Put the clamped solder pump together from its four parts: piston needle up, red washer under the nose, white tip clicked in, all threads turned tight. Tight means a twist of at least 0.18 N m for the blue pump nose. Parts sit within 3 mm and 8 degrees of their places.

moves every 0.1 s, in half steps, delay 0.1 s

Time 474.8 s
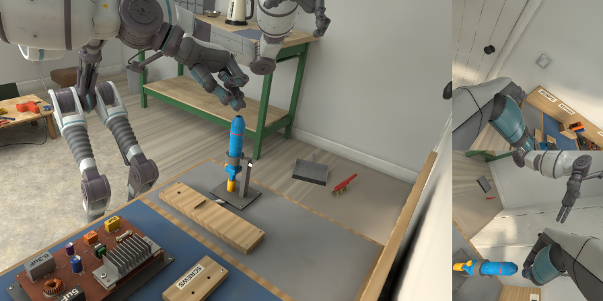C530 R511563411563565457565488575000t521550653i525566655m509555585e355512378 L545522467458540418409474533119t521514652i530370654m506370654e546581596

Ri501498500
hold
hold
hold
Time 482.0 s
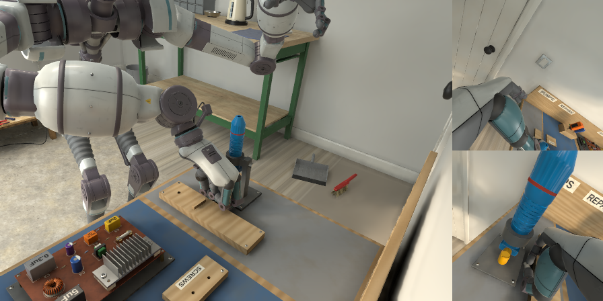C530 R506622395505600505576500435001t524541634i527570635m509554584e373548375 L545522467458540418409474533119t521514652i530370654m506370654e546581596

R500500500m500501498
R500498500
R500496500
R500494500
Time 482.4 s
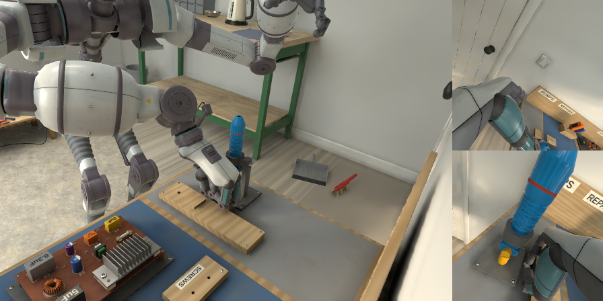C530 R506622395505600505576500435001t524541634i527570635m509555581e373548375 L545522467458540418409474533119t521514652i530370654m506370654e546581596

R500494500
hold
R500498500
hold
hold
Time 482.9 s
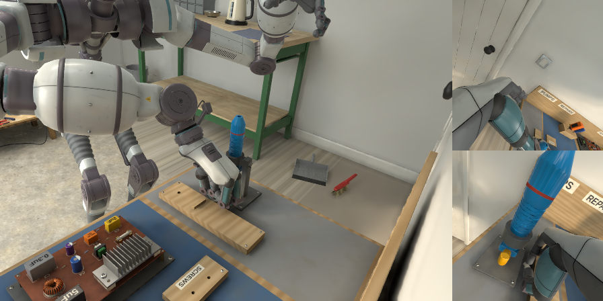C530 R506621395505600505576500435001t524541634i527570635m509555581e373548375 L545522467458540418409474533119t521514652i530370654m506370654e546581596

R500482500
R499464496
R504454484498496501500e496470499
R511460470499488502500
R516474458499482502500
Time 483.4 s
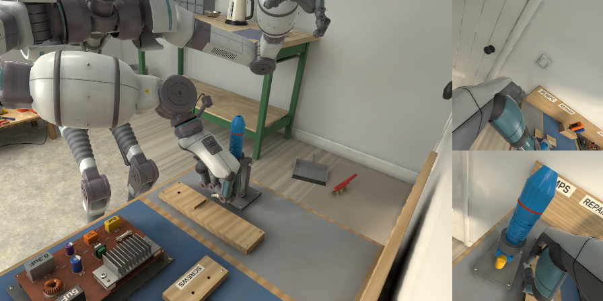C530 R506615394505600505576500435001t524541634i527570635m509555581e372544375 L545522467458540419409474533119t521514652i530370654m506370654e546581596

R518492452497478503500
R517498450496474501500
R518500452496474501500e500494500
R516500452496476501500e504494501
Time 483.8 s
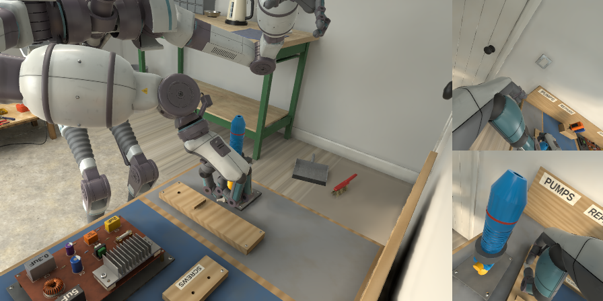C530 R509612385502600503585500448001t524541634i527570635m509555581e372542375 L545522467458540418409474533119t521514652i530370654m506370654e546581596

R517504456494478502500e509498502
R513518465496482501500
R510530475498488501500
R504530484
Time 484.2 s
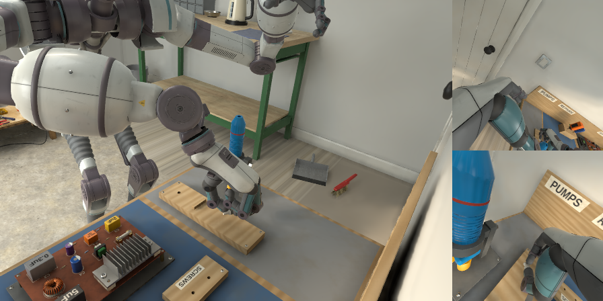C530 R512613376500600500593500462001t524541634i527570635m509555581e374542376 L545522467458540418409474533119t521514652i530370654m506370654e545581596

R500520494
R498510501
hold
hold
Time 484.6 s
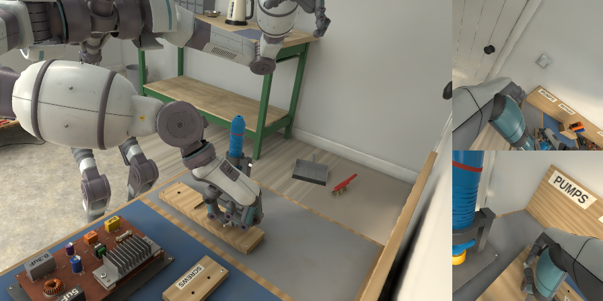C530 R513618374500600500593500464001t524541634i527570635m509555581e374545376 L545522467458540419409474533119t521514652i530370654m506370654e545581596

hold
Rt501502499i500498499
Rt500499500i500499500
Ri500501500
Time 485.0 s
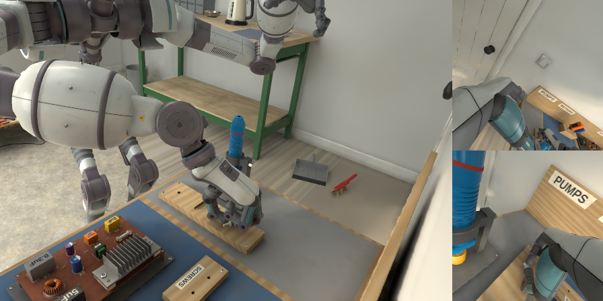C530 R513618374500600500593500464001t524541634i527570635m509555581e374545376 L545522467458540418409474533119t521514652i530370654m506370654e545581596

hold
Rt500498500i500502500
Rt500497500i499505500m500500503
Rt500495500i499509500m500499507
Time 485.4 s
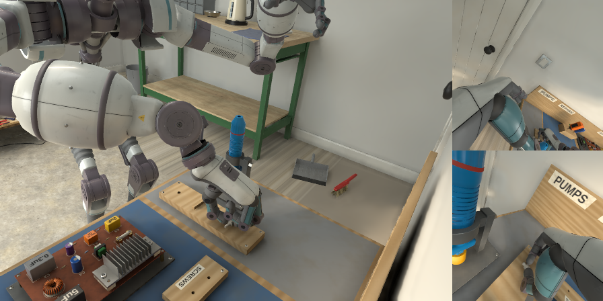C530 R513618374500600500593500464003t524539634i527571635m509555581e374545376 L545522467458540418409474533119t521514652i530370654m506370654e545581596

Rt500492500i498511500m500499509
Rt501490500i499511500m500500507
Rt501493500i499508500m500500505
Rt500497500
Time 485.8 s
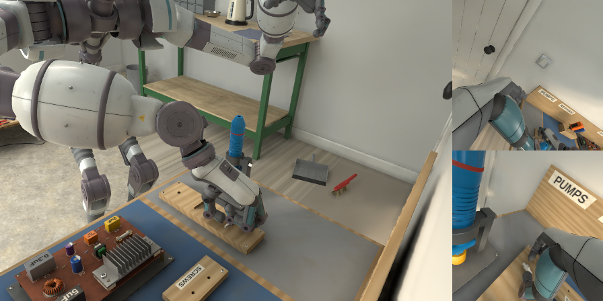C530 R513618374500600500593500464018t524530634i526583635m509554591e374545376 L545522467458540418409474533119t521514652i530370654m506370654e545581596

Rt500501500
hold
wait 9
R500496500507504496500
R499494498514510492500
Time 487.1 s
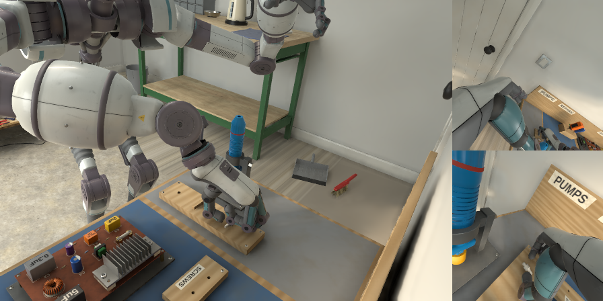C530 R513618374500600500593500464020t524530634i525586636m509554592e374545376 L545522467458540418409474533119t521514652i530370654m506370654e545581596

R497494497522514488500
R497494497526516482500e468520496
R495496495530520481500
R495496495530520481500
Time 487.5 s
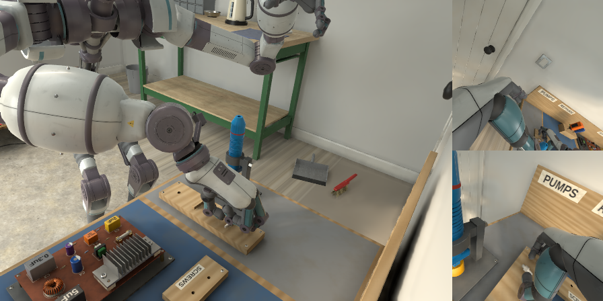C530 R513617374509599514590498456020t524530634i525586636m509554592e370548375 L545522467458540418409474533119t521514652i530370654m506370654e545581596

R495496497530520481500
R496498499530520480500
R496498501528518482500e469528500
R496500501524516483500
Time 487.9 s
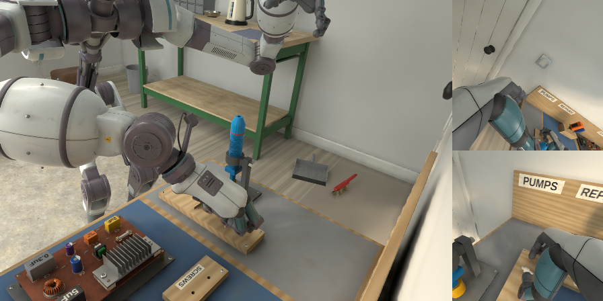C530 R513615374525591532582497443020t524530634i525586636m509554592e362554375 L545522467458540418409474533119t521514652i530370654m506370654e545581596

R499502502521514486500
R498502501518512489500
R499502502514508492500
R499504502511506493500
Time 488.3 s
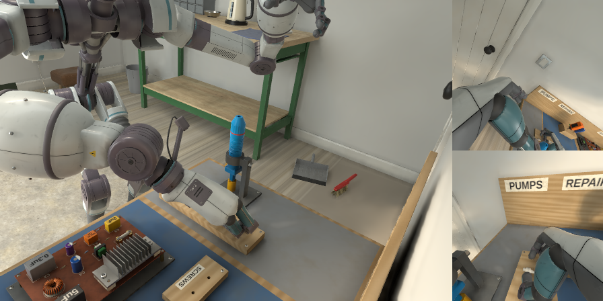C530 R513615375538582542575499434020t524530634i525586636m509554592e357559375 L545522467458540418409474533119t521514652i530370654m506370654e546581596

hold
hold
hold
hold
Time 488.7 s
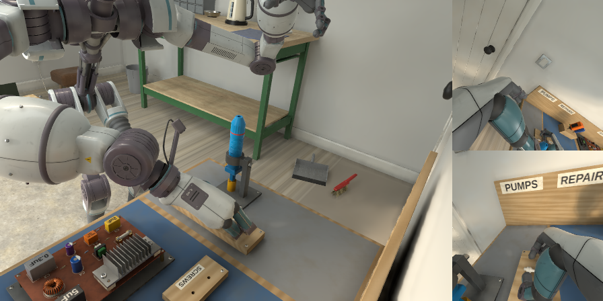C530 R513615376541579545573500432020t524530634i525586636m509554592e356561375 L545522467458540418409474533119t521514652i530370654m506370654e546581596

R500506500t500504500i500496500
R500512500t500503499i500497499e500500500
R500514500502502499500t501512496i502489496m500500497
R500510500t500501500i500498500m500500501
R498510501t500503499i501495499m500501500
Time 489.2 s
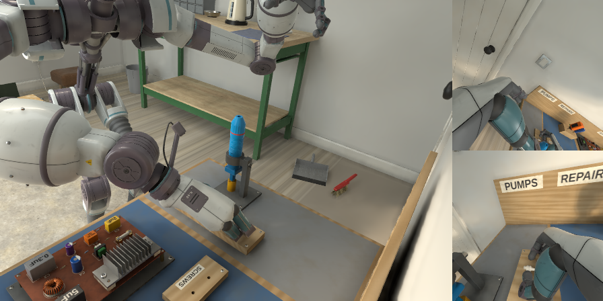C530 R513617375542579545573500432013t524534632i526582634m509554592e356561375 L545522467458540419409474533119t521514652i530370654m506370654e546581596

R500508500t501510497i502489496m500500498
Rt500498501i500502501m500500501
R500502500
hold
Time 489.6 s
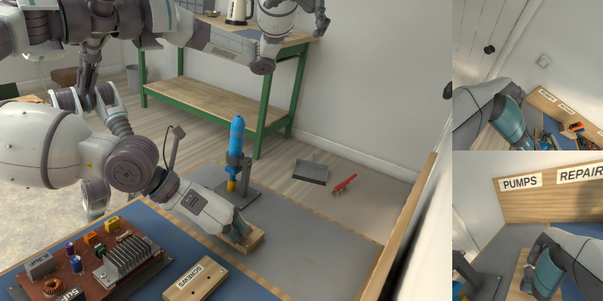C530 R513619376542579545573500432001t525542631i528573632m509554591e356562375 L545522467458540418409474533119t521514652i530370654m506370654e546581596

hold
hold
Rt500502500i500498500
Rt500505500i500495500
R500502500
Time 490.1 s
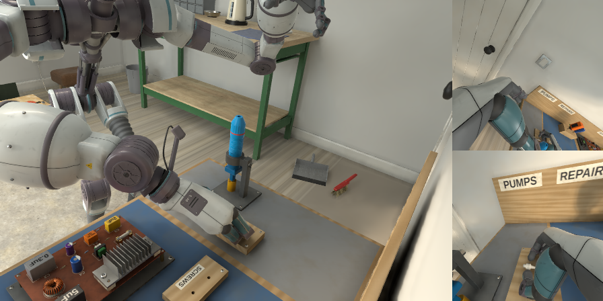C530 R513619376542579545573500432012t524535633i526581635m509554593e356562375 L545522467458540418409474533119t521514652i530370654m506370654e546581596

Ri501495500
Ri501495500
Ri501495500
Rt499502500i500495500
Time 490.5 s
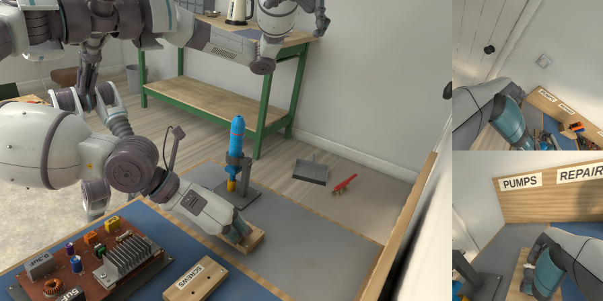C530 R513619376542579545573500432004t525540633i527575635m509554593e356562375 L545522467458540418409474533119t521514652i530370654m506370654e546581596

Rt499504500i500495500
Ri500495500
Rt500500499i500499500
Rt500502498i500498498m500500499
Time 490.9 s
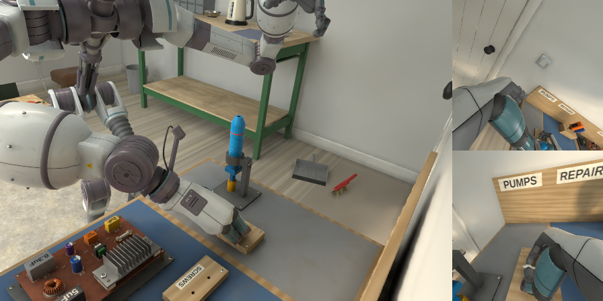C530 R513619376542579545573500432000t524542634i527570636m509554593e356562375 L545522467458540418409474533119t521514652i530370654m506370654e546581596

Rt501504498i501497497m500500496
hold
Rt500502499i500499499m500500496
Rt500501500i500499500m500500496
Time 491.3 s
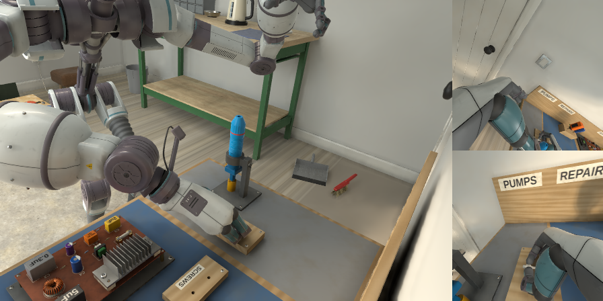C530 R513619376542579545573500432000t524542633i528569635m509554590e356562375 L545522467458540418409474533119t521514652i530370654m506370654e546581596

Rm500500496
Rt500502500i500498500m500500496
R500496500i500497499
R500490500
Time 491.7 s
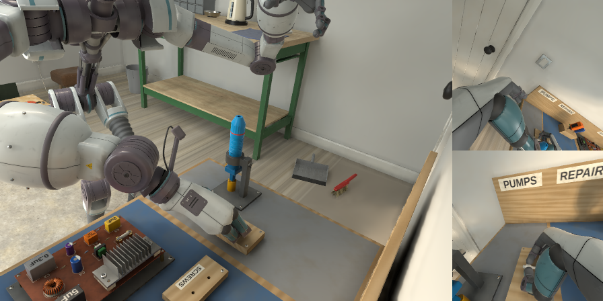C530 R513619376542579545573500432000t524542633i527570635m509554585e356562375 L545522467458540418409474533119t521514652i530370654m506370654e546581596

R500484500
R500480500t501503499
R500476500
R500472500
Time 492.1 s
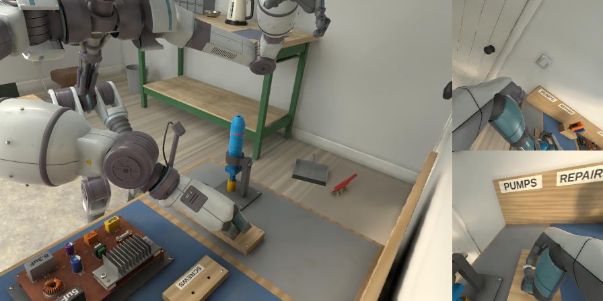C530 R513616376542579545573500431000t524542633i527569635m509554584e356561375 L545522467458540418409474533119t521514652i530370654m506370654e546581596

R500470500e501482498
R500470500e499480498
R500478500
R500488500
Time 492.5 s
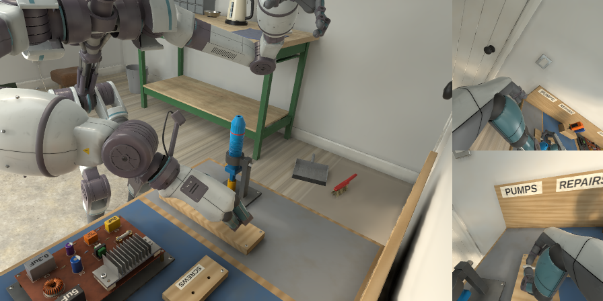C530 R513610375542579545573500431000t524542633i527569635m509554584e355558375 L545522467458540418409474533119t521514652i530370654m506370654e545581596

hold
hold
hold
R493494506492496494500
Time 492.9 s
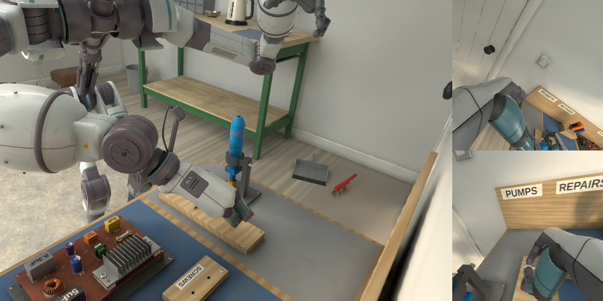C530 R513609375542579545573500432000t524542633i527569635m509554584e355557375 L545522467458540419409474533119t521514652i530370654m506370654e545581596

R485488514482490488500
R478488518472482483500
R477490521468478480500
R475496521463476479500t501503499e457508503
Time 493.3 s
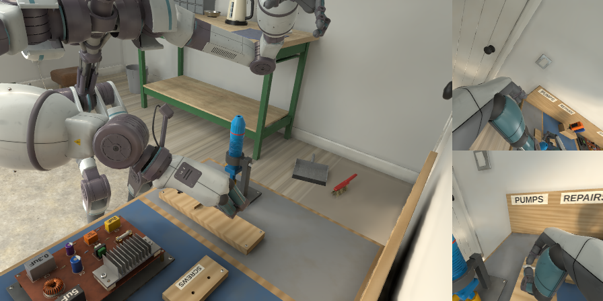C530 R510607378546581537578484439000t524542633i527569635m509554584e350558375 L545522467458540418409474533119t521514652i530370654m506370654e545581596

R473498524461474478500t501504499i501496499m500501499e455504504
R473498524459474480500t501505498i501496498m500501498
R473496522459474480500i501495498m500501497
R473498524458474482500t501505498i501495497m500500497
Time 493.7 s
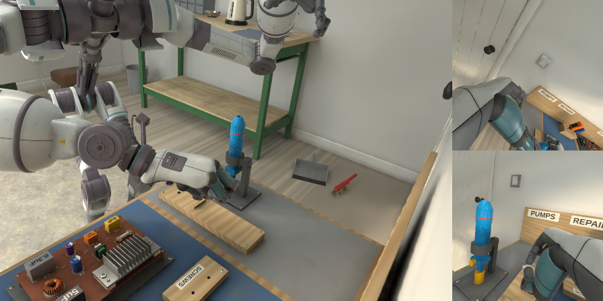C530 R505606382552582522582457463000t524542633i528569636m509555583e341560376 L545522467458540418409474533119t521514652i530370654m506370654e546581596

R473500524458474484500t501506497i501494497m500500497
R474500526457472487500
R475500521457474487500
R475500523455474487500
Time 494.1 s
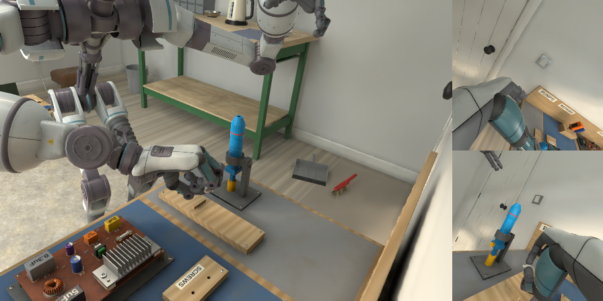C530 R499605386559580507581441495000t524542633i528569636m509555579e334559377 L545522467458540418409474533119t521514652i530370654m506370654e545581596

R473502524456474491500
R473498524454474492500
R475500523455476494500
R475504523453476496500t501505498i501495497m500501499
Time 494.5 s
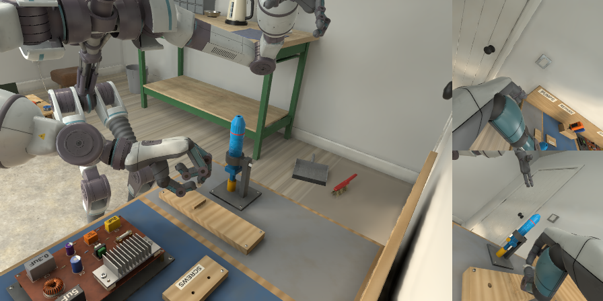C530 R494605390565575492574439530000t524542633i528569636m509555579e330553377 L545522467458540418409474533119t521514652i530370654m506370654e545581596

R475502523453476496500t501506498i501494497
R475504523454478498500
R475504523454480500500i501495497
R475506521452480500500i501494497
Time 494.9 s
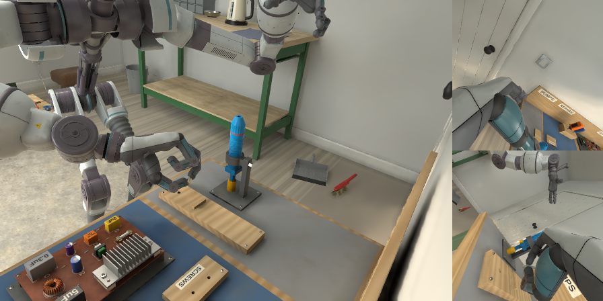C530 R489606395570568478565453559000t524542633i528569636m509556578e327547378 L545522467458540418409474533119t521514652i530370654m506370654e545581596

R477508521455482502500
R481508520459484503500t501505498
R483508515466488503500t501506498
R487510512472490503500
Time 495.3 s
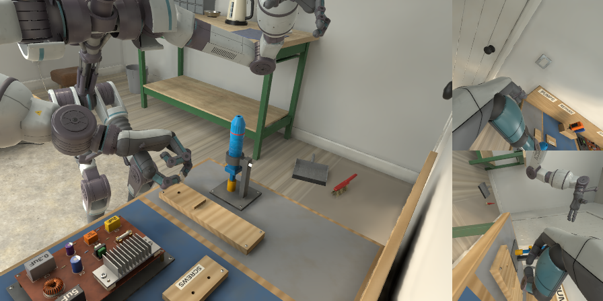C530 R484606398573559466556475579000t524542633i528569636m509556578e326541378 L545522467458540418409474533119t521514652i530370654m506370654e545581596

R490512509478492504500t501505498i501495497
R494512508484494502500
R495512505490496501500t501503499i500497499m500499501
R497510503494498502500m500499503
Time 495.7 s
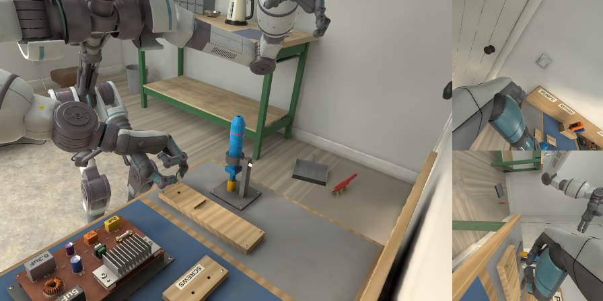C530 R482609400574555461553488584000t524543634i528569636m509556578e326537378 L545522467458540418409474533119t521514652i530370654m506370654e545581596

Ri500497498m500499504
hold
hold
R502514501502500501500
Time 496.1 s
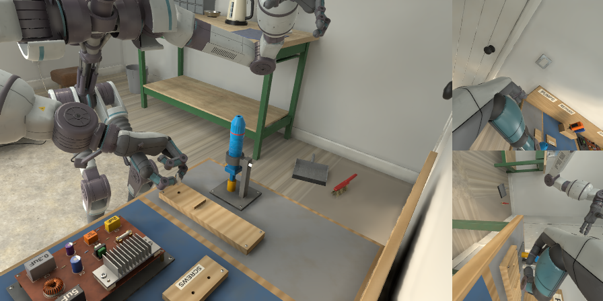C530 R482610400574554461552490585000t525542634i527569636m509555582e326537378 L545522467458540418409474533119t521514652i530370654m506370654e546581596

R504526501503500503500
R504528501503500503500
R504520499501500504500m500500501
hold
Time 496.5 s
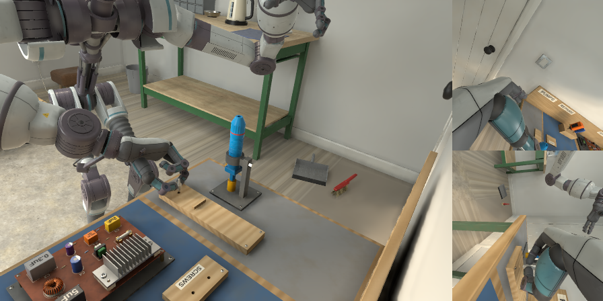C530 R483614400573557462552490585000t525542634i527569636m509555582e328539377 L545522467458540419409474533119t521514652i530370654m506370654e546581596

hold
hold
hold
R500502500
R500504500
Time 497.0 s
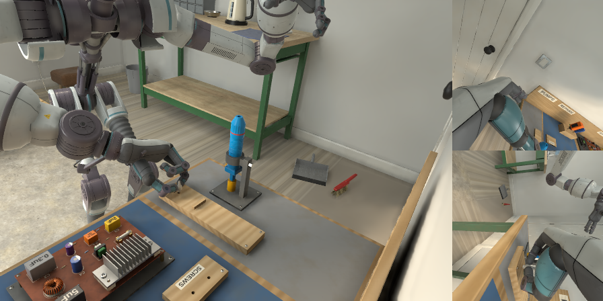C530 R483615400573557462552490585000t525542634i527569636m509555583e329538377 L545522467458540418409474533119t521514652i530370654m506370654e546581596

R500506500
R498506501
R498506501
R500506500
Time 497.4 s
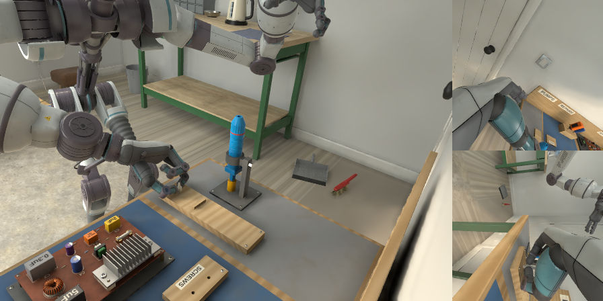C530 R483616400573557462552490585000t525542634i527569636m509555583e329539377 L545522467458540419409474533119t521514652i530370654m506370654e546581596

hold
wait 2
Rt500501499i500498499
Rt501500500i500499500
Rt500499500i500501500
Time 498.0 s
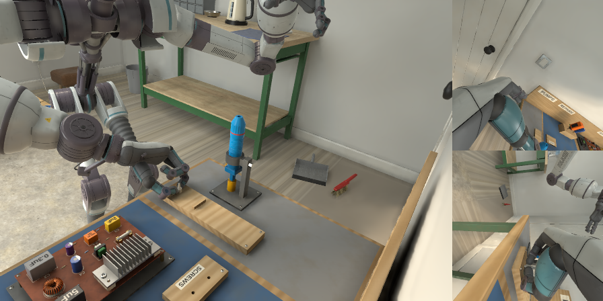C530 R483617400573557462552490585000t524542634i527569636m509555583e329540377 L545522467458540418409474533119t521514652i530370654m506370654e546581596

hold
Rt500499500i500502500
Rt500498500
Rt500495500i499506500m500500501
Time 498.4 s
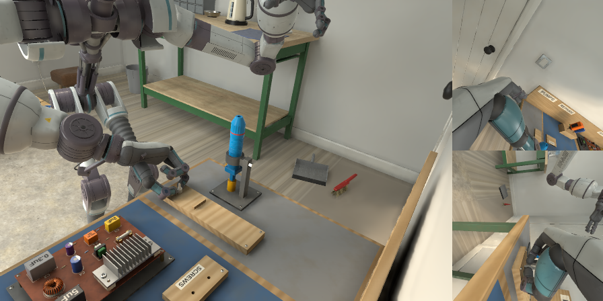C530 R483617400573557462552490585001t525541634i527570636m509555583e329540377 L545522467458540418409474533119t521514652i530370654m506370654e546581596

Rt500492500i499510500m500499505
Rt500491499i499512499m500500507
Rt500493500m500500507
hold
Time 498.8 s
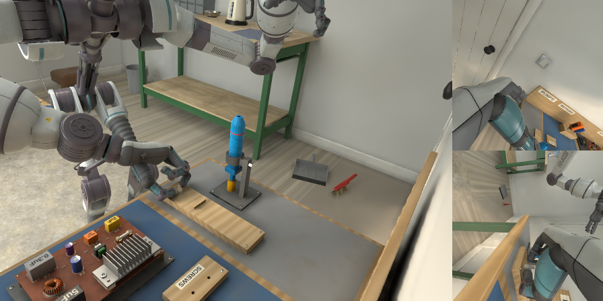C530 R483617400573557462552490585012t525534633i526580636m509554588e329540377 L545522467458540418409474533119t521514652i530370654m506370654e546581596

Rt500499500m500500503
hold
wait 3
R500492500
R500480500
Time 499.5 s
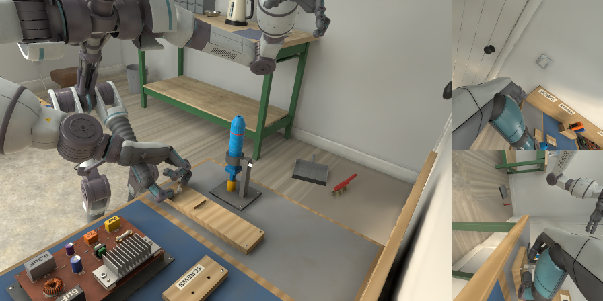C530 R483617400573557462552490585018t524531633i526584635m509555593e329540377 L545522467458540418409474533119t521514652i530370654m506370654e546581596

R499470502505504503500t500501500
R495468504512510505500t500502500
R491470506515512508500
R487474506515512508500
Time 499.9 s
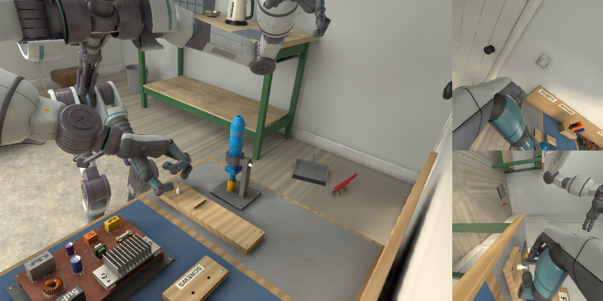C530 R482612401570560462555488583017t524532633i526584635m509555593e329535378 L545522467458540418409474533119t521514652i530370654m506370654e545581596

R488478508513510509500
R487484506512510507500
R491488505510508506500
R493492504505506505500
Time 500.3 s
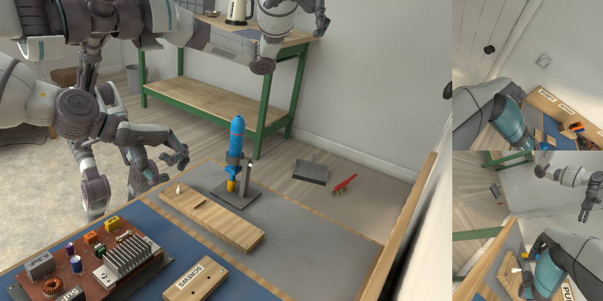C530 R479607402564567463562484576016t524533633i526584635m509555593e328527379 L545522467458540418409474533119t521514652i530370654m506370654e545581596

R497494503503502503500
hold
hold
hold
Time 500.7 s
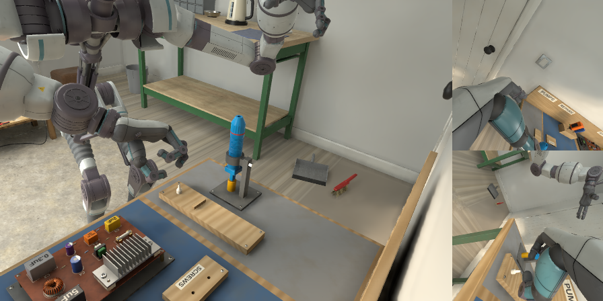C530 R478606403561570463565483574016t524533633i526584635m509555593e328525379 L545522467458540418409474533119t521514652i530370654m506370654e545581596

hold
Rt500499502i499501503
Rt500493510i497510512
Rt500476519i496527519
Rt499464518i497537515
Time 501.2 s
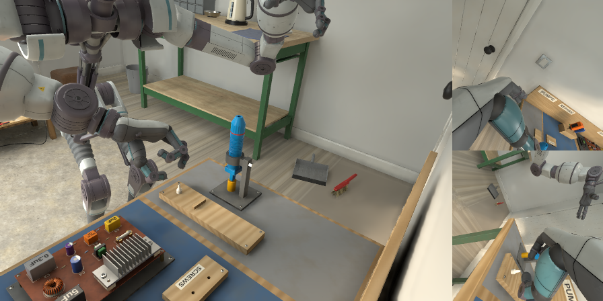C530 R478606402561570463564483574023t525528639i524590644m509555593e328524379 L545522467458540418409474533119t521514652i530370654m506370654e546581596

Rt499463509i499532505
Rt497476500
Rt498488498i500507498
hold
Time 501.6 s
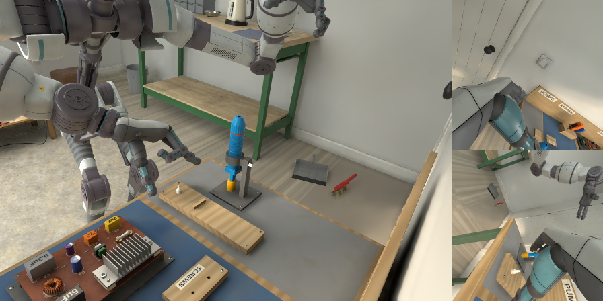C530 R478606402561570463564483574081t523489653i522625654m509555593e328524379 L545522467458540418409474533119t521514652i530370654m506370654e546581596

hold
Rt500501500i500499500
Rt500504501i500495502
Rt500507502i500492502
R500502500t500509501i500490501
